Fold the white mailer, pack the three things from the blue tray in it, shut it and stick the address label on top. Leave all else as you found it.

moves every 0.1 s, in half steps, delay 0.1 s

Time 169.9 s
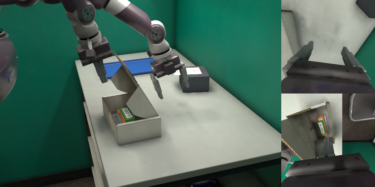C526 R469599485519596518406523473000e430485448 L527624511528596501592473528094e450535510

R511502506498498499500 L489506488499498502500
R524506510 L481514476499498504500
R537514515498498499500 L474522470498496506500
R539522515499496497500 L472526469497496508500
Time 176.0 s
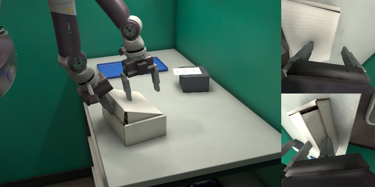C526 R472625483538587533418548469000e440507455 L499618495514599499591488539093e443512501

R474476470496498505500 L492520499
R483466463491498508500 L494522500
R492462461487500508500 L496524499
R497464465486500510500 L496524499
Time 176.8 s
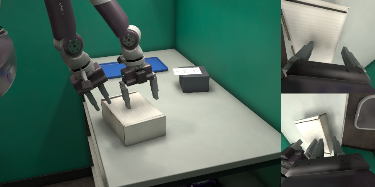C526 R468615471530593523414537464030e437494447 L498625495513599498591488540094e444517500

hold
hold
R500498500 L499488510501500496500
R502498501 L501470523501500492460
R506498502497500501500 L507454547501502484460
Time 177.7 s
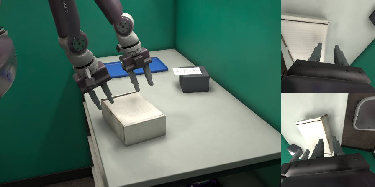C526 R470614471528594521413534463030e438493447 L500616506526596500590476537041e440507508

R527494503494500506500 L539488598518514470491
R529494501493500508500 L534490594518512470500
R531492502491500508500 L530492592522512472500e498518544
R531492502492500510500 L528496592524512472500
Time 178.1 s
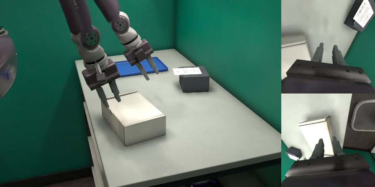C526 R476613472523596516412527462030e440494447 L509613529549587508584451523032e439508518

R534492501492500510500 L524500591528510474500
R535492501492500510500 L519504582529508476500
R534492501492500510500 L518506578527508475500
R533492503492500510500 L518510572522510474500
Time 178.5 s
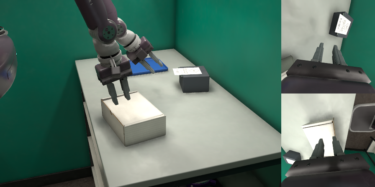C526 R484611473515598510410518460030e445495447 L515613547565574518574433505032e439514526

R533492503492500510500 L516510565514510471500
R535492503492500510500 L512512553500510470500
R533492503492500510500 L508516539487512470500
R531492502494500511500 L506516527482514471500
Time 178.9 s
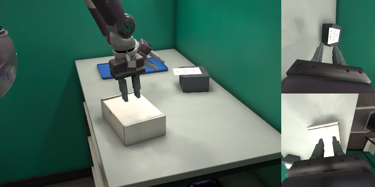C526 R491610473507600504409508459030e450498448 L518616562579558519560420494032e438524536

R525492502495500509500 L503514522482514473500
R517494499 L503512516484512480500
R509498499499500502500 L501508509488508485500
R503498499499500502500
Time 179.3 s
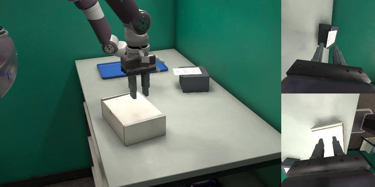C526 R497609474501600500409501459030e454502449 L520619567590544505544410499032e435536546

hold
hold
hold
hold
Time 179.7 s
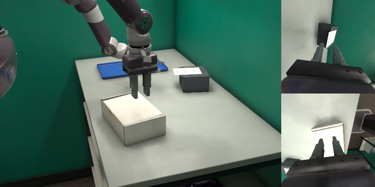C526 R498609474500600500409500459030e455502449 L520620568591541503541409501032e435538547

L509504499499500496500
L522510499501500490500
L534516499501500485500
R501498498 L542520500501500484500
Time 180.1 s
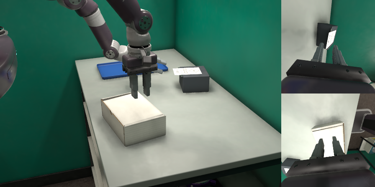C526 R498609474500600500409500459030e455502449 L523622568593536503536407501032e435542547

L538516500500500487500
L530508500
L526502498
L522500497501500498500
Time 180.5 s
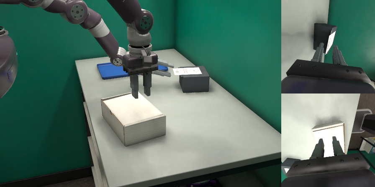C526 R498609474500600500409500459030e455502449 L531625568595530502530405501032e436555545

L515498499
L509498499
L504498499
hold
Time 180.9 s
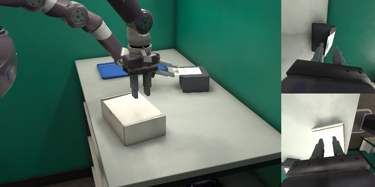C526 R498609474500600500409500459030e455502449 L535625568596529502529404501032e437559544

hold
L499496497500498500468
hold
hold
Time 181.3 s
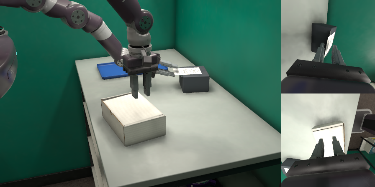C526 R498609474500600500409500459030e455502449 L535625568596529503529404501011e437559544

L497498497
hold
hold
L491498497
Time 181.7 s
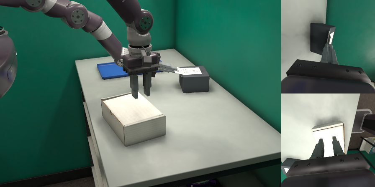C526 R498609474500600500409500459030e455503449 L535624568596528503528404501000e437559544

L482492496
L470478496499502502500
L461462497500506500500
L449452495500518500500
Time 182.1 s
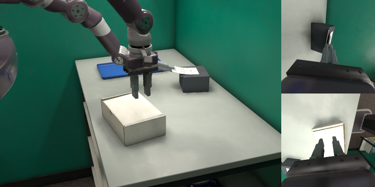C526 R498609474500600500409500459030e455502449 L531622568596529502529404501000e437554545

L441448488500530500500
L439454467500536500500
L443468445500538500500
L447478425500540500500
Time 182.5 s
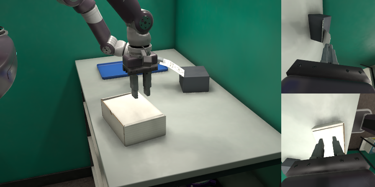C526 R498609474500600500409500459030e455503449 L520613565595529486529404495000e433540551

L450484411498540499500
L451486407498540499500
L452486406500540500500
L452488406500540500500
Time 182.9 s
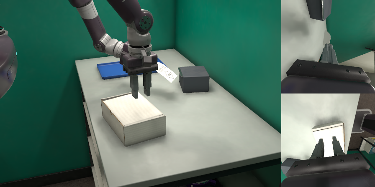C526 R498609474500600500409500459030e455503449 L509610546586529458526404487000e431534552

L452490406500540500500
L452496404498540499500
L452500404498540499500
L453502402500540500500
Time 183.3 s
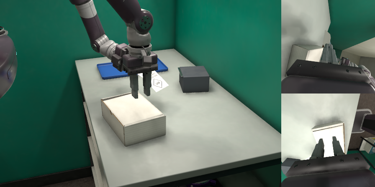C526 R498609474500600500409500459030e455503449 L500609529573529439522404481000e432530549

L455504402500538500500
L455504402500538500500
L456504407498538499500
L464504425498530499500
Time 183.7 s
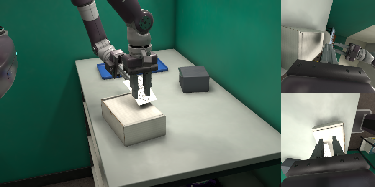C526 R498609474500600500409500459030e455503449 L490610506551530420516404475000e435530542

L475502449500520500500
L487500475500512500500
hold
hold
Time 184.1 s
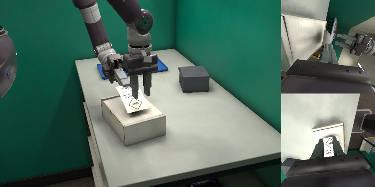C526 R498609474500600500409500459030e455503449 L486611497541529413512404474000e438531538

L498498499
R496500499
R495504503 L497506497
R493512508 L498516499
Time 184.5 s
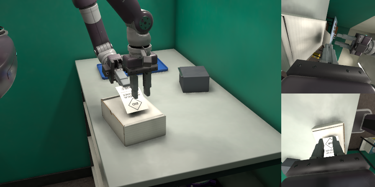C526 R498609474500600500409500459030e455503449 L486611497540529413512404474000e438531538

R488524517 L497526503
R485536525 L494534506
R483544524 L492534510
R486548523501498498500 L492530510
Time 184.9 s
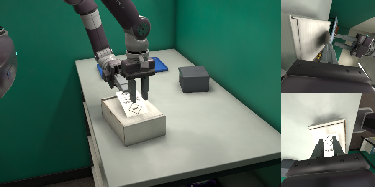C526 R496615478500600500409500459030e455506452 L485617498540529413512404474000e438536539

R490546518501496498500 L493522508
R492540510 L494514504
R494530504
R496522501
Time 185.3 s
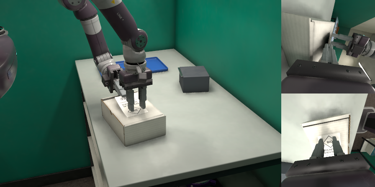C526 R494624482500600500409500458030e456514456 L484622500540529413512404474000e437542540

R498512499
R499506497
R499504497
L498500499
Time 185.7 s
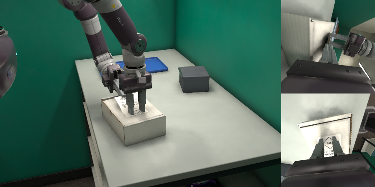C526 R493627482500600500410500457030e456516457 L484622500541529413512404474000e437542540

hold
hold
L499498497500500500512
hold
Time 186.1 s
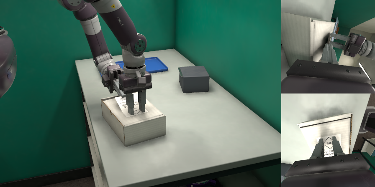C526 R494627482501600500410501457030e456516457 L484622500541529413512404474000e437542540

hold
L500498500
L499498502
L494494511
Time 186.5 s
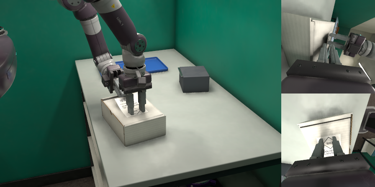C526 R494627482501600500410501457030e456516457 L484622500541529413512404474012e437542540

L488490523
L478484541
R499502497 L470476551
R498492499 L459464564
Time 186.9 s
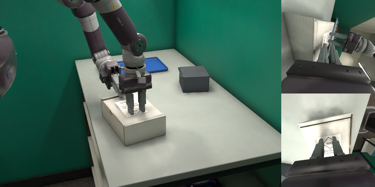C526 R494627482501600500410501457030e456516457 L482620505541529414512404474012e435540544

R496484507 L448450571500498500540
R483482532 L440442566503490503540
R470490551 L433438553505482504540
R475502542 L431440542507474504512
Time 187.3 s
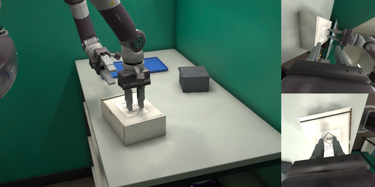C526 R492625487500600500410500457030e455515458 L470610521545531417515405473057e427530554

R487512519 L437446531509472505500
R499512504 L454458518507478504500
R501510498 L472472507503486503500
L487486502501494503500
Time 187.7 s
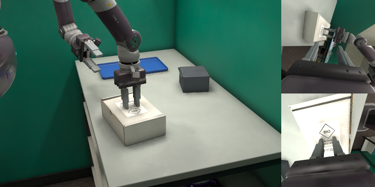C526 R489627491500600500409500458030e453518462 L458600528559537428523407471060e414513558

hold
R498492499
R496484505
R484484528
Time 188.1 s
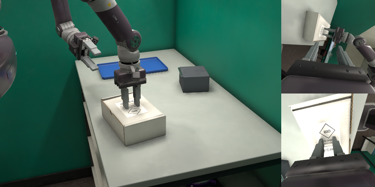C526 R489626492500600500409500458030e453517462 L457599528560537429524407471060e412511558

R473490548
R476502540
R489512520
R497514503
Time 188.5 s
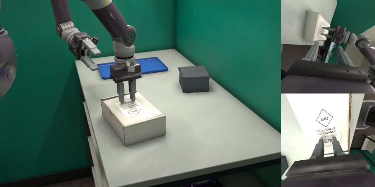C526 R485625499500600500409500458030e450518466 L457599528560537429524407471060e412511558

R501508498
R499504496
hold
hold
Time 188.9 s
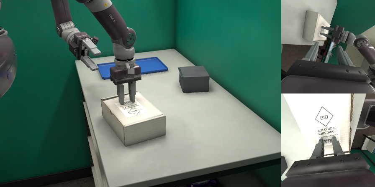C526 R485627500500600500409500457030e450519467 L457599528560537429524407471060e412511558

hold
R499502497
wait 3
R499488496
R500470494500500500530
R503452473
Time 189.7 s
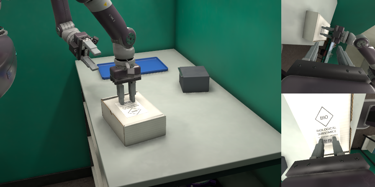C526 R485627500500600500409500457030e450519467 L457599528560537429524407471060e412511558

R503446448 L497498497
R505450430
R508458420
R510462415499500502500
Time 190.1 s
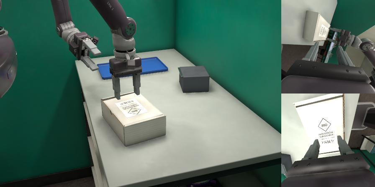C526 R486617491501600501410501457060e450508461 L457599528559537429524407471060e412511558

R510464415
R507464416
R507464418
R505472434
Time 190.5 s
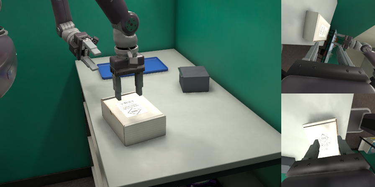C526 R488610476500600501409501458060e450498450 L457599528559537429524407472060e412511558

R505482455
R501490477
hold
R499498497
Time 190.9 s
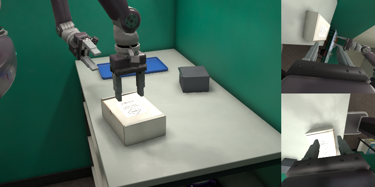C526 R490605464500600501410500457060e450494443 L457599528560537429524407471060e412511558

hold
hold
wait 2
R499498496
hold
